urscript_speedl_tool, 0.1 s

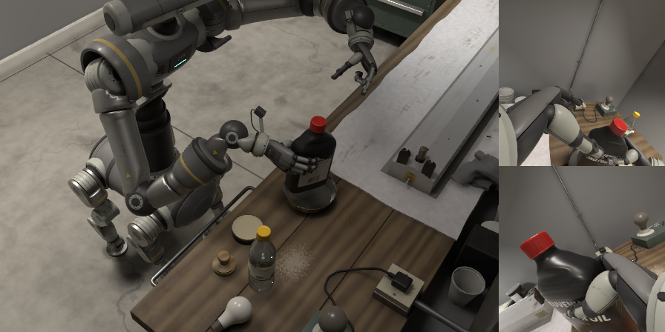R 165 922 904, 87 32 38, 41 0 -91, 51, tips 9 5 104, 16 69 105, 3 69 105, -11 70 102, -23 69 92. L 260 785 1014, -61 47 -64, -72 0 69, 53, tips 13 5 105, 13 -84 105, 5 -37 63, -8 -33 55, -18 -33 50. Camera 1106, 1 73 68, 100 -1 0

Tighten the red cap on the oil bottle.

speedl(in_tool([0.000, 0.000, 0.000, 0.00, 0.00, 0.00]), a=5) # right
rq_move(141) # right
set_thumb([0.000, 0.000, 0.000]) # right
set_index([0.000, 0.000, 0.000]) # right
set_middle([0.000, 0.000, 0.000]) # right
set_ring([0.000, 0.000, 0.000]) # right
set_little([0.000, 0.000, 0.000]) # right
speedl(in_tool([-0.005, 0.003, 0.003, 0.00, 0.00, 0.00]), a=5) # left
rq_move(88) # left
set_thumb([0.000, 0.000, 0.000]) # left
set_index([0.000, 0.000, 0.000]) # left
set_middle([0.000, 0.000, 0.000]) # left
set_ring([0.000, 0.000, 0.000]) # left
set_little([0.000, 0.000, 0.000]) # left
